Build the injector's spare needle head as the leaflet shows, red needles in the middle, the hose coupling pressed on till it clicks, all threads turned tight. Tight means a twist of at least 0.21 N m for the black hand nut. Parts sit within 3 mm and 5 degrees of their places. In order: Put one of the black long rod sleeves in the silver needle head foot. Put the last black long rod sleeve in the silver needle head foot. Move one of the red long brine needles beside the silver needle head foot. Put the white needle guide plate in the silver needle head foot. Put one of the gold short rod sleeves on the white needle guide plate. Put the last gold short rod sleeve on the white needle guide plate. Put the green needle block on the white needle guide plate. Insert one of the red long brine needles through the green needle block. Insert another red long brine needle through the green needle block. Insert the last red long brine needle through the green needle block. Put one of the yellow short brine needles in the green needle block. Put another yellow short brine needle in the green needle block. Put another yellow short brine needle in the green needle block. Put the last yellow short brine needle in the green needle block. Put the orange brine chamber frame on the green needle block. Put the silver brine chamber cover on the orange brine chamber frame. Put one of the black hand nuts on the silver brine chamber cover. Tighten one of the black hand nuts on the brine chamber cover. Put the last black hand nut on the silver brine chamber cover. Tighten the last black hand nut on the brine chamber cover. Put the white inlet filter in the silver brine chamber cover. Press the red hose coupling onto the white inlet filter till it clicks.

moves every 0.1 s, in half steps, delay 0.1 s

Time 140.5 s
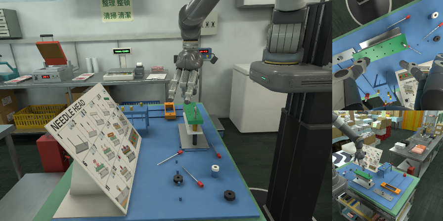C520 R522559455499600500467499406076t500441676i530623658m500540669r470624657e593422444

R493500486499432503500t500511494m500490496
R493500486501434502500t500512490m500490499
R493500486500434500500t500512485m500494499
R494500484498432501500t500513487m500495500
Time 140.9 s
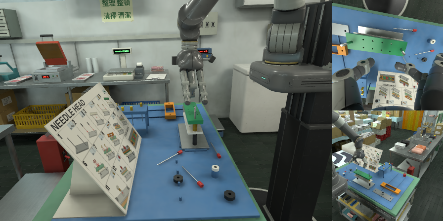C520 R520559452498600499519499402048t500455671i530623658m500526660r470624657e592421447

R493498486498432501500t500510491m500496500
R493498486498432501500t500507496m500497500
R493500486498432501500t500505499
R493502486498432501500t500505501
